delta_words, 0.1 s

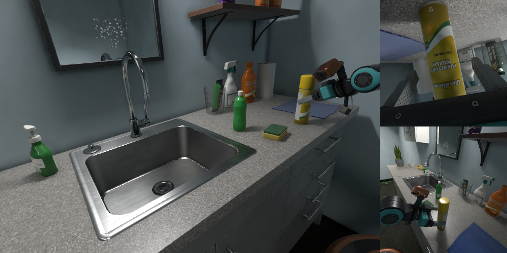R 497 238 800, -34 50 80, -92 0 -39, 92. Camera 523, -3 38 93, 100 7 0

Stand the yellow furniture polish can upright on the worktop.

R right 16 up 41 near 39 tipaway 0
